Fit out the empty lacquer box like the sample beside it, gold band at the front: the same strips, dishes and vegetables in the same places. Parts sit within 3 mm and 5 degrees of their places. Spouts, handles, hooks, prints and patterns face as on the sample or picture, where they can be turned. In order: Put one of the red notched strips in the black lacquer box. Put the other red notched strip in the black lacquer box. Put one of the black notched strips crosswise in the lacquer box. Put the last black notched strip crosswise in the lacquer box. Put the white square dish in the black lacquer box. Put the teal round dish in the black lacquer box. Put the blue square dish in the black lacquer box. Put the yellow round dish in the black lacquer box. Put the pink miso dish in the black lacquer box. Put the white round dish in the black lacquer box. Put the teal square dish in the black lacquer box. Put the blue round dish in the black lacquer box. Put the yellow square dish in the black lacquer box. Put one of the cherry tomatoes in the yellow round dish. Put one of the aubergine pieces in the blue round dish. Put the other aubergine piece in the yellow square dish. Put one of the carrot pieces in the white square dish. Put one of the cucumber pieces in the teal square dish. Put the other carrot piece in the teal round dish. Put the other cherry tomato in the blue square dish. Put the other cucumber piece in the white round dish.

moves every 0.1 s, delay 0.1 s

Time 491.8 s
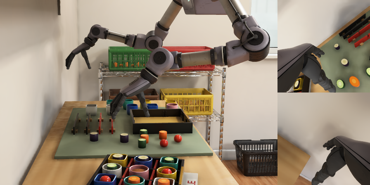C511 R414575784500600500400500492096t515488623i526605624m505606625r484606622l460602603e517538774 L491589582500600500600500508096t515512623i526395624m505394625r484394622l460398603e596528582

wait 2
Lr501511501l500502501
Lr504542494l505524507
Lr505563467l511553495
Lr503550447l512560467
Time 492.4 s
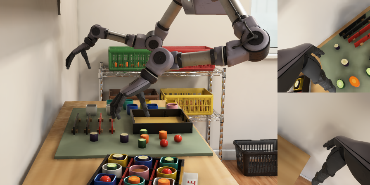C511 R414575784500600500400500492096t515488623i526605624m505606625r484606622l460602603e517538774 L491589582500600500600500508096t515512623i526395624m505394625r488439613l466426609e596528582

Lr501521458l507537454
Lr500503480l501510466
Lr500501493l499498485
Lr500500495l500499494
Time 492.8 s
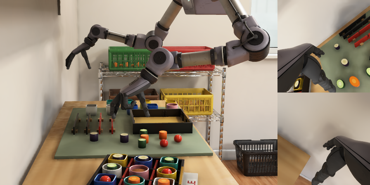C511 R414575784500600500400500492096t515488623i526605624m505606625r484606622l460602603e517538774 L491589582500600500600500508096t515512623i526395624m505394625r489461570l473462563e596528582

R506500499 L495500502t500496501i500503501m500504500
R516500498 L486501506t500493501i499507501m500507500
R530500498 L475502513t500491501i499510501m500510500
R542500497 L464503518t500490500i499510500m500510500
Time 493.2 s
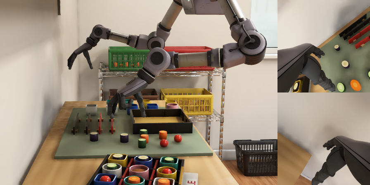C511 R420575783500600500400500492096t515488623i526605624m505606625r484606622l460602603e524540776 L486589584500600500600500508089t515505624i525402626m505401625r489460566l473462560e592535588

R550500495 L456503521t500490500i499509500m500511500
R553500494 L453502523t500489500i499510500m500511500
R554501494 L454502523t500489500i499510500m500511500
R555501495 L456502522t500489500i499510500m500511500
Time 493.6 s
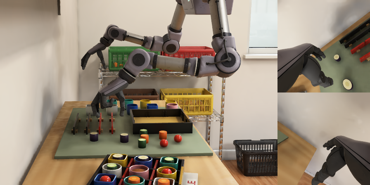C511 R442575781500600501400500492096t515488623i526605624m505606625r484606622l460602603e546542786 L467591593500600501600500508062t515492624i524415626m505415625r489460566l473462560e571549607

R554500495 L465502517t500489500i499510500m500511500
R553500494 L475501512t500490500i499510500m500511500
R553501494 L486501507t500490500i499511500m500511500
R551501495 Lt500491500m500511500
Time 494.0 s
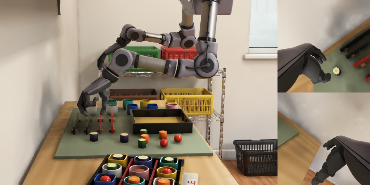C511 R464575779500600501400500492096t515488623i526605624m505606625r484606622l460602603e568533799 L456591599500600500600500508036t515479624i523428626m505429625r489460566l473462560e558551617

R542500496 Lt500491500i499507500m500505500
R530500496 Lt500497500i500505500m500504500
R517500497 Lt500497500
Lt500497499i500504499m500503499r500500499l500500499
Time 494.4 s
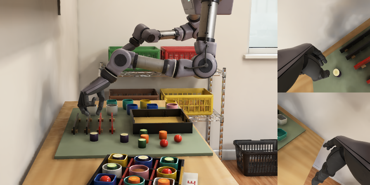C511 R478575778500600500400500492096t515488623i526605624m505606625r484606622l460602603e579521807 L456591599500600500600500508022t515472624i522435626m505436625r489460566l473462560e558551617

R501500500 Lt500492498i500505498m500504498r500500497l500500498
Lt500499500i500500499m500499500r500499500l500500499
Li500498501m500498501r500500501l500500501
Li500497501l500500501 B499496500
